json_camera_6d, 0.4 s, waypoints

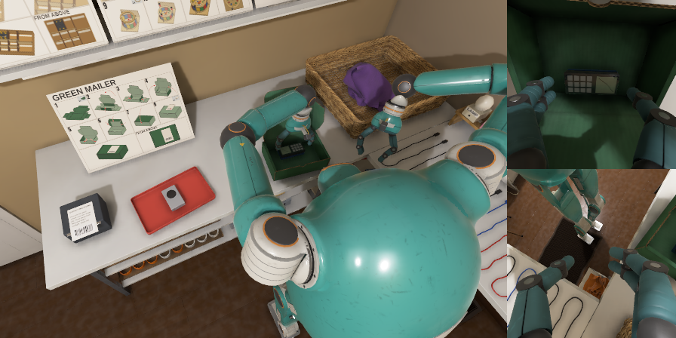R 402 -52 996, -24 85 47, -84 -43 33, 51, tips 0 -35 146, 12 34 146, -12 33 146. L 153 -98 1116, -3 56 83, -95 23 -19, 107, tips 0 62 146, 12 -62 147, -12 -62 147. Base. Camera 936, 2 -56 -83
{"right": {"position": [0.402, -0.052, 0.996], "rotation": [-0.484, 0.316, -0.816, -0.841, -0.426, 0.334], "gripper": 0.051, "thumb": [0.000, -0.035, 0.146], "index": [0.012, 0.034, 0.146], "middle": [-0.012, 0.033, 0.146]}, "left": {"position": [0.153, -0.098, 1.116], "rotation": [0.299, 0.797, -0.525, -0.954, 0.232, -0.190], "gripper": 0.107, "thumb": [0.000, 0.062, 0.146], "index": [0.012, -0.062, 0.147], "middle": [-0.012, -0.062, 0.147]}, "base": [0.000, 0.000, 0.000]}

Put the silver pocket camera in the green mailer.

{"right": {"position": [0.402, -0.052, 0.996], "rotation": [-0.484, 0.316, -0.816, -0.841, -0.425, 0.335], "gripper": 0.051, "thumb": [0.000, -0.035, 0.146], "index": [0.012, 0.034, 0.146], "middle": [-0.012, 0.033, 0.146]}, "left": {"position": [0.148, -0.079, 1.047], "rotation": [0.377, 0.771, -0.513, -0.926, 0.299, -0.231], "gripper": 0.102, "thumb": [0.000, 0.062, 0.146], "index": [0.012, -0.061, 0.147], "middle": [-0.012, -0.061, 0.147]}, "base": [0.000, 0.000, 0.000]}
